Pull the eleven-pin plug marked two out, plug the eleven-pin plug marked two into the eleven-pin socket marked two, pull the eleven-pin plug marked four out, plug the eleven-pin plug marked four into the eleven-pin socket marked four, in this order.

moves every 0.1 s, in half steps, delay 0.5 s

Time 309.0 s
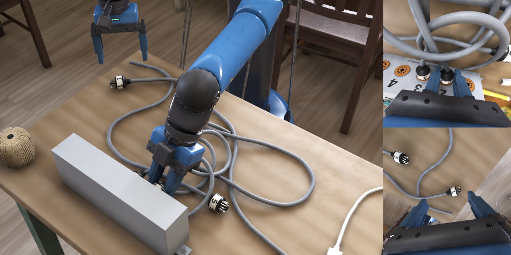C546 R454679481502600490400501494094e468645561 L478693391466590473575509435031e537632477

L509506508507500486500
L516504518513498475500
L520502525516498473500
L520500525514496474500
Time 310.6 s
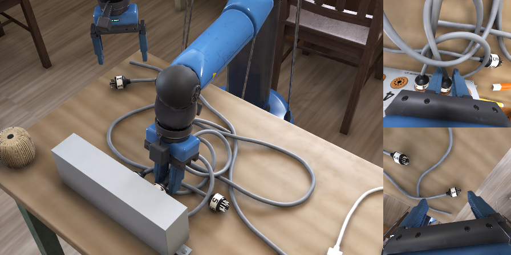C546 R454679481502600490400501494094e468645561 L482693397487598484578500437020e532628473

L489498475496508501500
L485498468493510501500
L485498465490508501500
L482498465489508499507
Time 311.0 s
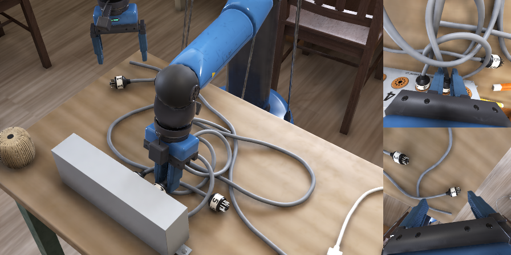C546 R454679481502600490400501494094e468645561 L482693397487598484578500437020e532627473

L482498468486508496500
L482498468485504498505
L482498468486504499500
L482498468489504499500
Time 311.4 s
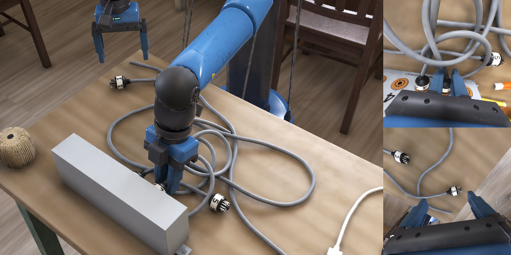C546 R454678482502599490400501494094e468645561 L482694395488598484575499434021e531625471

L479498468
hold
hold
L482496473491504505500
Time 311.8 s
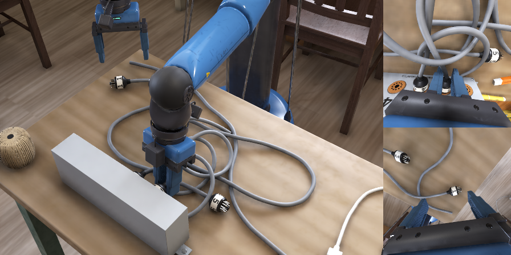C546 R454678482502599490400501494094e468645561 L482694395492598480573492433022e529625471

hold
hold
L487492485503494513515
L489490494510486520500
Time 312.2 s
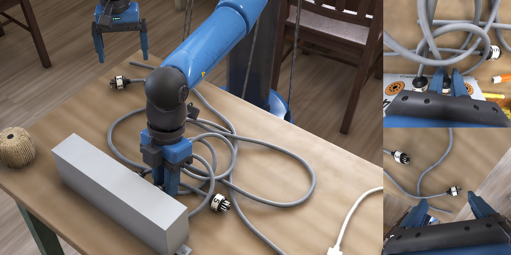C546 R454679481502599490400501494094e468645561 L482695394494597479573490432021e529624471

L488490489506490516500
L484490482
L482490476494500505500
L479490473491500505490
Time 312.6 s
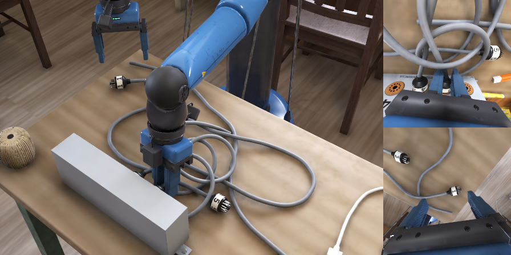C546 R454679482502599490400501494094e468645561 L482695394493597478574490433021e529625471

L479490473493500504490
L482490473494500505490
L488494484496500504464
L500500500499500501500
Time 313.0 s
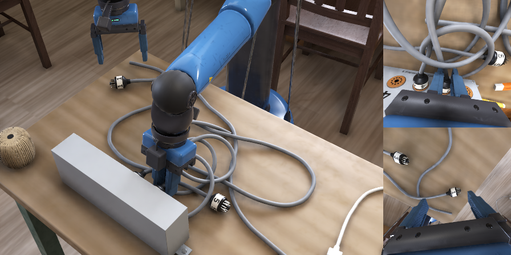C546 R454679481502600490400501494094e468645561 L481695394487598485578500438020e530624470

L501496504
hold
hold
L503498503
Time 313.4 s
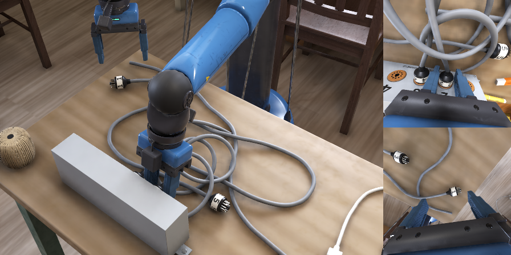C546 R453679481502600490400501494094e468645561 L478694391486597482578500437036e529623468

L504498504
L505498506
L507498507
hold
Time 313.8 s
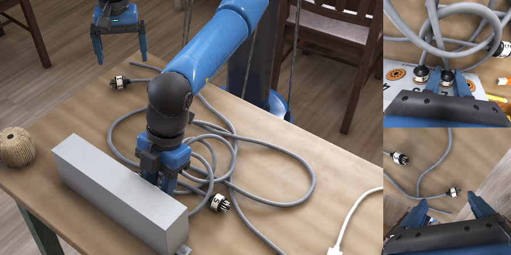C546 R454679481502600490400501494094e468645561 L478694391485597481578500438031e529623469

hold
L504498504
L501498501501500499510
L503498500501500499507
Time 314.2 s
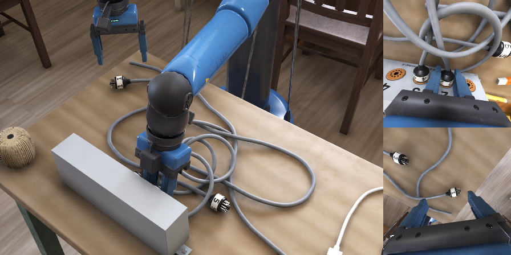C546 R453679481502600491400501494094e468645561 L478694391485597481578500438031e529623469

L503498500
hold
L501496501
L503486503
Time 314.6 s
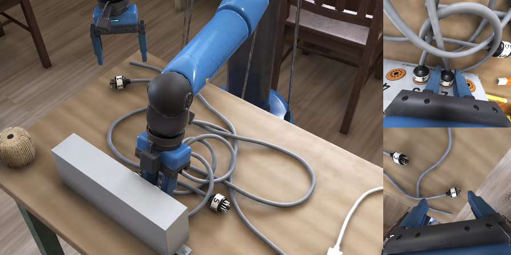C546 R454679481502600490400501494094e468645561 L478694391485597481578500438031e529623468

L501474507
L491464516499500501500
L479462527
L464478535497500503503
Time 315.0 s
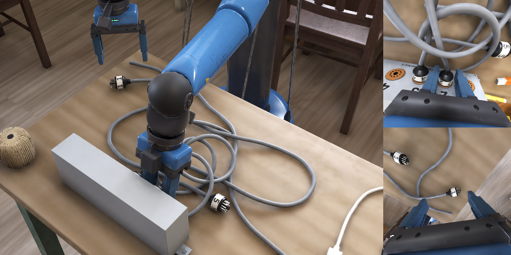C546 R454679481502600490400501494094e468645561 L479693391485597481578500438038e529622468

L451500535496500504500
L457518524
L473528508499500501500
R500500500 L486530499
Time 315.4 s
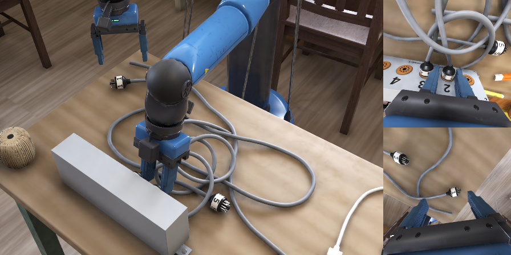C546 R454679481502600490400501494094e468645561 L476686394485597481578500438038e530626472

L495524497
L499512499
hold
hold
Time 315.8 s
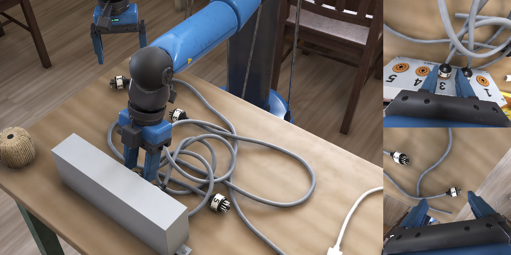C546 R454679481502600490400501494094e468645561 L468689399483596478578500438041e527626475

L500498500500500500460
L500500500
hold
hold
